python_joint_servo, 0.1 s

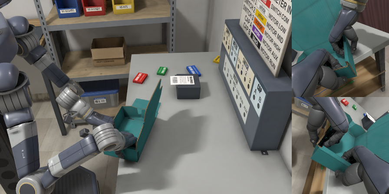R joints 80 40 -58 104 71 -99 -50, 401 -312 827, 0 -1 -100, 58 81 -1, 9, tips 16 38 122, 21 62 125, 4 63 124, -13 65 121, -27 63 109. L joints -34 39 -46 91 -8 -84 63, 357 -243 832, 9 -26 -96, -93 33 -17, 1, tips 14 -30 125, 20 -44 123, 4 -47 124, -13 -49 122, -27 -53 109. Torso joints 486. Base. Camera 340 -991 1614, 18 77 -61, 96 -26 -4
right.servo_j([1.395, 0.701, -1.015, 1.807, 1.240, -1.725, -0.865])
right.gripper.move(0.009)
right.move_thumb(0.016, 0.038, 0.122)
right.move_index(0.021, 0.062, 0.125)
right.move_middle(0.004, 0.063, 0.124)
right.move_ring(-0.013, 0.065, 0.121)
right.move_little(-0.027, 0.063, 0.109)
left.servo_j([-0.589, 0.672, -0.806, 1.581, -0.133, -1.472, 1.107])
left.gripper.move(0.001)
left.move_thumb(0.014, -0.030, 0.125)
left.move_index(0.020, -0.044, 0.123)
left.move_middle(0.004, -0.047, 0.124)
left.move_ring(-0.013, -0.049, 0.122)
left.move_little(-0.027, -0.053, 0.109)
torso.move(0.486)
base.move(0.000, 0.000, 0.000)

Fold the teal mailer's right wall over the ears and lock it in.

right.servo_j([1.392, 0.709, -1.021, 1.806, 1.229, -1.735, -0.857])
right.gripper.move(0.000)
right.move_thumb(0.018, 0.063, 0.111)
right.move_index(0.020, 0.043, 0.117)
right.move_middle(0.005, 0.056, 0.122)
right.move_ring(-0.012, 0.063, 0.120)
right.move_little(-0.027, 0.061, 0.108)
left.servo_j([-0.590, 0.674, -0.803, 1.579, -0.137, -1.474, 1.113])
left.gripper.move(0.000)
left.move_thumb(0.016, -0.046, 0.120)
left.move_index(0.020, -0.043, 0.122)
left.move_middle(0.004, -0.046, 0.123)
left.move_ring(-0.012, -0.046, 0.121)
left.move_little(-0.028, -0.052, 0.109)
